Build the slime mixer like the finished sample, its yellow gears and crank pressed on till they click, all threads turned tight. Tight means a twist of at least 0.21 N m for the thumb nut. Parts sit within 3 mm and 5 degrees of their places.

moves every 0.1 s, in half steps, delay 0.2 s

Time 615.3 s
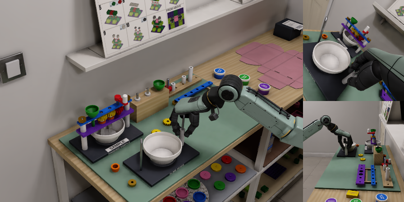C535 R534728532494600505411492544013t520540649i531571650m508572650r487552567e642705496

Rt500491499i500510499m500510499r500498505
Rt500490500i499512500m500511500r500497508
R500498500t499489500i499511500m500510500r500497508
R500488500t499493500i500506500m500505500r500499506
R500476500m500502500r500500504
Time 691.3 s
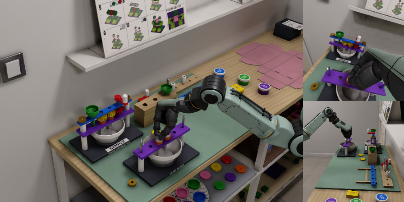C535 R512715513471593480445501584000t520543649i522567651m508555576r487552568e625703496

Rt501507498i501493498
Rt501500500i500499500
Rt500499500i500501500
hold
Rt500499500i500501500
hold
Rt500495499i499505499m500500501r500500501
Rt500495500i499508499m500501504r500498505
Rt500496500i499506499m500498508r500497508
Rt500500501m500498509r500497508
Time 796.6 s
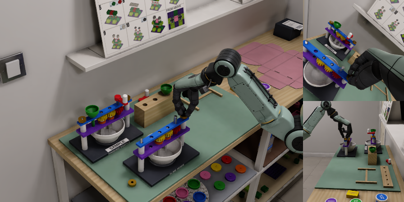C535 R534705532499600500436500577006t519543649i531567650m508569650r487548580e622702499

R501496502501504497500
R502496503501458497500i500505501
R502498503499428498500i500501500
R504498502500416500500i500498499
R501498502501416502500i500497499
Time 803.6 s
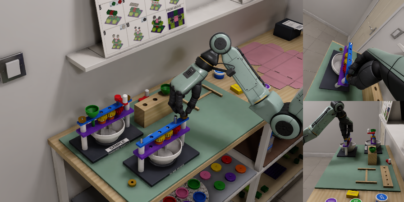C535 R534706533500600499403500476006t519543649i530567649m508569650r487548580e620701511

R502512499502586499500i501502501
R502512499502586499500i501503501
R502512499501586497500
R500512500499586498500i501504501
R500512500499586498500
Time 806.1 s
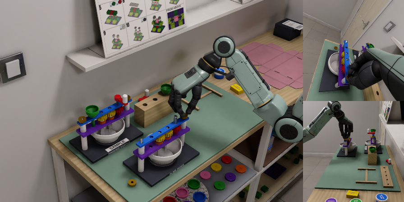C535 R534706533500600499400500492006t519543649i531568650m508569650r487548580e622702508

R502512499502586499500i500501501
R502512499502586499500
R502512499501586497500
R500512500499586498500i500502500
R500510500499574498500
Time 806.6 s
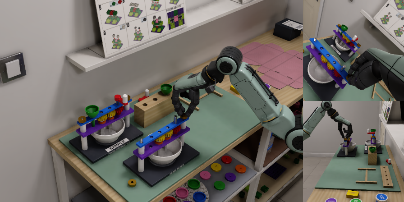C535 R533706532499600500425500566006t519543649i530568650m508569650r487548580e624703500

R502504499501544497500
R502498499501504497500i501502501
R503498501499460498500
R504498502499428498500
R504498502500416500500i500499500
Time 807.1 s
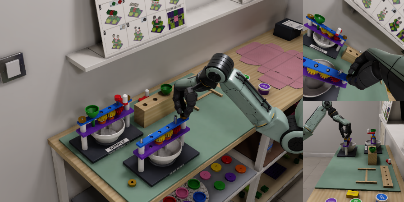C535 R533706532501600499439501580007t519543649i531570650m508568650r487548580e621702499

R502498503499416503500
R499498503499418503500
R499500503498418501500
R499500503498416501500i499499499
R499498503498414501500
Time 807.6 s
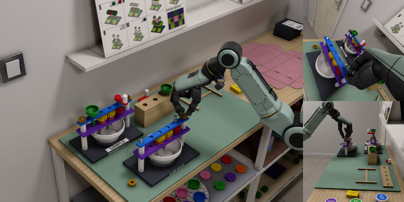C535 R534706532501600500401501513007t519543649i531569651m508568650r487548580e624702505

R500498504500410500500
R500502504500420500500
R499508503497454499500
R500510500499498498500
R501512497499546498500i501501501m500501500
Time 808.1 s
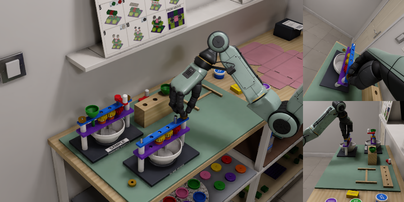C535 R534706533500600500416500446006t519543649i530568649m508568650r487548580e615698516

R501512497499580498500i501501501
R502510499501590497500
R502512499501590497500
R502512499502588499500i501504502
R502512499502586499500m500500501
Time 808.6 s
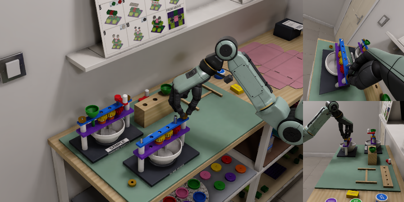C535 R534706533500600499400500507005t519543649i531566649m508569649r487548580e624702506

R500512500501586497500i501505502
R500512500499586498500i501506502
R500512500499586498500i501506501
R500512500501578497500i501507501
R500512500501548497500
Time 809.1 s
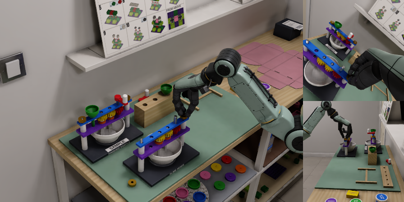C535 R534706532499600499435500576005t519543649i531566650m508569650r487548580e622703500

Ri501507502
hold
Rm500502501
Ri501507502
R501506502
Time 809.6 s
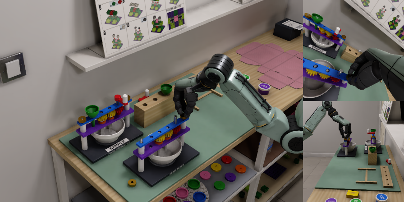C535 R534706532500600499451500587006t519543649i530568649m508568650r487548580e619702499

R501500502
R499498503500476500500
R500498504500440500500i501506502
R502498503500420500500i500498500m500499500
R504498502501416502500i499495499
R501500502499416503500i499494499
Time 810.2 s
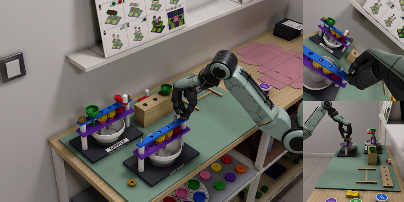C535 R534706532501600499423501563010t519543649i532574651m508569650r487548580e623703501

R499500503498418501500
R499500503498418501500
R499498503498416501500i500498499
R500500504500412500500
R499500503500410500500m500501500
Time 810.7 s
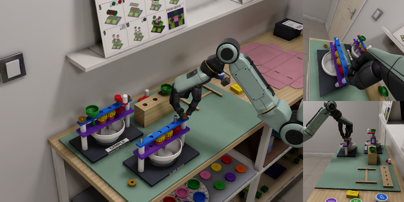C535 R534706533501600500401501489006t519543649i531569650m508568650r487548580e622702509

R499504503498436501500i500501500
R499510503497474499500i500501500
R500510500499522498500
R502510499501568497500
R502510499501590497500
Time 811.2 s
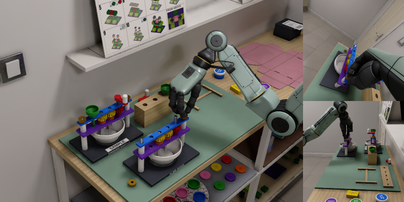C535 R534706533500600500412500452006t519543649i531568649m508569650r487548580e616699515

R502510499501590497500i500502501
R502510499502586499500
R502510499500586500500
R502510499499586498500
R500510500501586497500i501503501
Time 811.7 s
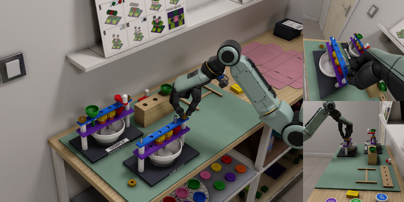C535 R534706532500600499405500530006t519543649i530567649m508569650r487548580e626703503

R499512498501586497500
R499510498501586497500
R500506500501564497500i501504502
R500500500501530497500
R503498501500486500500
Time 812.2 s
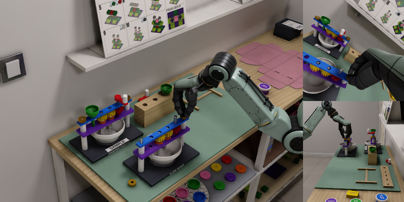C535 R533706532500600499449500586006t519543649i531567649m508569650r487548580e620702499

R502500503500444500500i500505501
R502500503500422500500
R501500502500416500500
R501500502500416500500i500499500
R499500503499416503500i500497499
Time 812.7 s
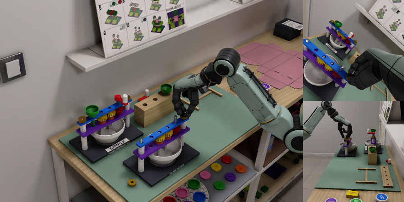C535 R534706532501600500414501552008t519543649i531572651m508569650r487548580e625703502

R499498503499418503500
R499498503498418501500
R499500503499412498500
R499500503500408500500
R499502503498432501500
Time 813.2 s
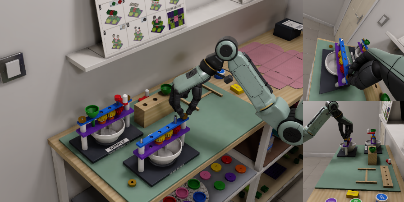C535 R534706533501600501404501473007t519543649i531569650m508569650r487548580e620701511

R499508503497470499500
R500510500499518498500
R503510498499564498500
R503508498499588498500
R503508498499590498500
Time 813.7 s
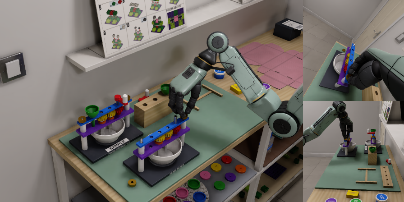C535 R534706533500600500407500464006t519543649i531569650m508568649r487548580e619700512

R502510499501588497500m500501502
R501508497501586497500
R502508496500584500500m501502502
R501510497500582500500m501502502
R501510497499584498500
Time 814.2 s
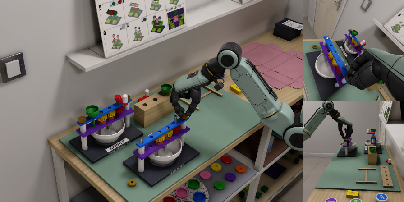C535 R534706533500600500410500543006t519543649i531569650m508568649r487548580e626703502

R501510497499584498500m500503503
R501506497499570498500
R501500497499538498500
R499498498500494500500m500503502
R500500500500450500500
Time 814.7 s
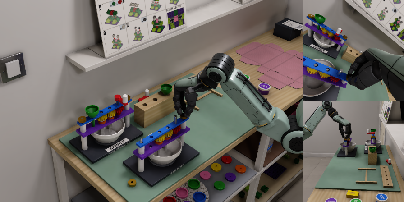C535 R534706532500600499451501587007t519543649i531569650m508568650r487548580e619702499

R504500502500424500500
R504500502500416500500
R499500503498416501500m500503501
R498500504498418501500
R499500503499418503500
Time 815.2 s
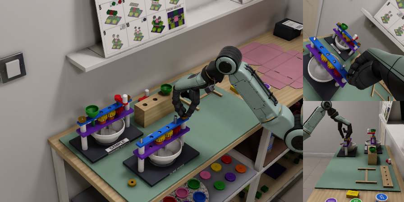C535 R534706532501600500408501540007t519543649i531569650m508569651r487548580e625703503

R499500503498416501500m501502500
R499502503498414501500
R499502503500410500500
R499502503500424500500m499500500
R499508503497462499500i500499500
